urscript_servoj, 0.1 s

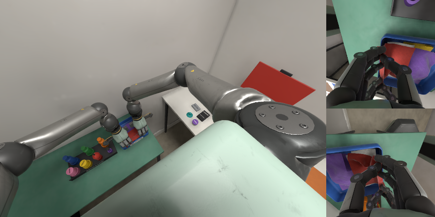R joints 71 22 -104 81 -70 -2 -35, 461 -102 69, -21 6 -98, -98 -7 20, 0, tips 0 -7 145, 23 -4 144, 0 8 149, -23 -3 145. L joints 69 11 -101 74 -71 -3 -23, 451 9 67, -21 -8 -98, 98 5 -21, 0, tips 0 8 145, 23 3 145, 0 -8 149, -23 4 145. Torso joints 869. Base. Camera 117 -41 805, 48 -32 -82, -55 -83 0
servoj([1.2432, 0.3827, -1.8097, 1.4093, -1.2234, -0.0374, -0.6179]) # right
rq_move(255) # right
set_thumb([0.000, -0.007, 0.145]) # right
set_index([0.023, -0.004, 0.144]) # right
set_middle([0.000, 0.008, 0.149]) # right
set_ring([-0.023, -0.003, 0.145]) # right
servoj([1.2025, 0.1852, -1.7669, 1.2978, -1.2371, -0.0602, -0.4097]) # left
rq_move(255) # left
set_thumb([0.000, 0.008, 0.145]) # left
set_index([0.023, 0.003, 0.145]) # left
set_middle([0.000, -0.008, 0.149]) # left
set_ring([-0.023, 0.004, 0.145]) # left
set_torso([0.869])
set_base([0.000, 0.000, 0.0000])

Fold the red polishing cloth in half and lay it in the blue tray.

servoj([1.2476, 0.3577, -1.8126, 1.3474, -1.2343, -0.0018, -0.6491]) # right
set_thumb([0.000, 0.003, 0.140]) # right
set_middle([0.000, -0.003, 0.145]) # right
set_ring([-0.023, -0.004, 0.145]) # right
servoj([1.2069, 0.1686, -1.7674, 1.2439, -1.2430, -0.0246, -0.4441]) # left
set_thumb([0.000, 0.000, 0.141]) # left
set_middle([0.000, 0.002, 0.144]) # left
set_base([0.000, 0.000, -0.0003])
